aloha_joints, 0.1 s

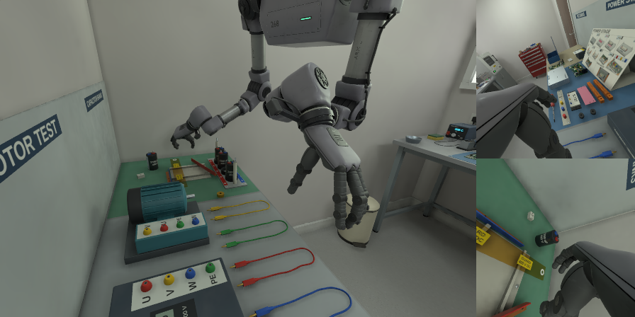R joints -24 12 92 -40 -62 51, 253 -468 119, -31 -40 -86, 79 -62 0, 61, tips 15 9 124, 24 84 125, 5 84 125, -11 40 66, -27 38 59. L joints -12 -7 117 -42 -88 81, 356 349 275, 20 -1 -98, -9 -100 -1, 96, tips 15 12 123, 26 -105 124, 5 -106 125, -16 -106 122, -40 -102 103. Torso joints 752. Base. Camera 671 532 499, -56 -74 -39, -80 60 2
[-0.204, -0.114, 2.048, -0.738, -1.541, 1.415, 1.00, 0.015, 0.012, 0.123, 0.026, -0.105, 0.124, 0.005, -0.106, 0.125, -0.016, -0.106, 0.122, -0.040, -0.102, 0.103, -0.420, 0.203, 1.599, -0.701, -1.085, 0.896, 0.63, 0.015, 0.009, 0.124, 0.024, 0.084, 0.125, 0.005, 0.084, 0.125, -0.011, 0.040, 0.066, -0.027, 0.038, 0.059, 0.752, 0.000, 0.000, 0.000]

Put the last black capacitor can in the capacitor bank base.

[-0.204, -0.113, 2.048, -0.737, -1.542, 1.415, 1.00, 0.015, 0.012, 0.123, 0.026, -0.105, 0.124, 0.005, -0.106, 0.125, -0.016, -0.106, 0.122, -0.040, -0.102, 0.103, -0.306, 0.247, 1.512, -0.639, -1.051, 0.845, 0.63, 0.015, 0.009, 0.124, 0.024, 0.084, 0.125, 0.005, 0.085, 0.125, -0.012, 0.040, 0.066, -0.028, 0.038, 0.059, 0.752, 0.000, 0.000, 0.000]
